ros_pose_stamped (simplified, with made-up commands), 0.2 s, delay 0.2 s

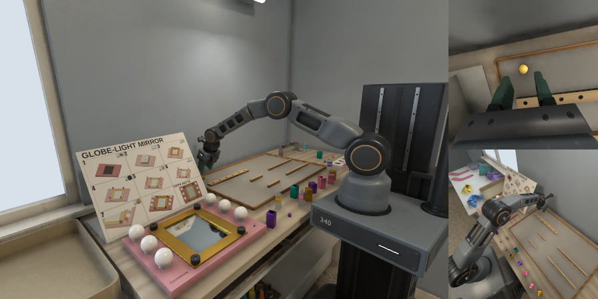R 238 -648 78, 5 -43 -90, -99 -12 0, 40. Base. Camera 818 289 450, -58 -77 -25, -80 61 -3
pose: {position: {x: 0.2377, y: -0.6481, z: 0.0784}, orientation: {x: 0.729, y: -0.648, z: 0.166, w: 0.145}}
gripper: {position: 0.0400}
base: {forward: 0.0000, left: 0.0000, turn_left: 0.000}

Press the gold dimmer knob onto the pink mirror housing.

pose: {position: {x: 0.2394, y: -0.6590, z: 0.0776}, orientation: {x: 0.729, y: -0.648, z: 0.167, w: 0.145}}
